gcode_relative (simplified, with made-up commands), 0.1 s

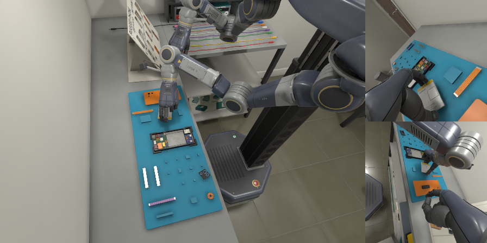R 334 -300 931, -14 -13 -98, 69 70 -19, 0, tips 33 78 94, 28 109 121, 5 40 64, -10 37 59, -22 38 55. L 466 -70 841, 0 0 -100, -27 -96 0, 68, tips 16 -5 124, 24 -88 125, 6 -88 125, -10 -42 56, -22 -42 51. Base. Camera 553 447 1518, -18 -55 -82, -97 24 5

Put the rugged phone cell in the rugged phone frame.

T2 G91 G1 X-2.3 Y6.4 Z1.3 A0.0 B0.0 C-4.0 S52.8
